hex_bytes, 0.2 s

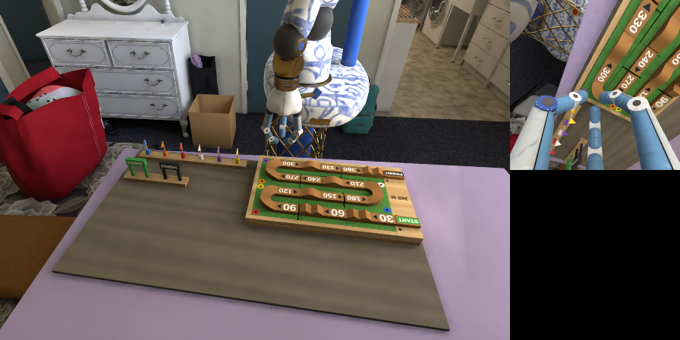R 73 466 686, -1 100 1, -15 1 -99, 19, tips 0 -21 146, 14 8 145, -14 8 145. Base. Camera 594, 0 65 76, 100 0 0

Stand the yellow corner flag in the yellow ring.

6FC7E9804800800800EC98007C681C8558308307AD82E824800800800
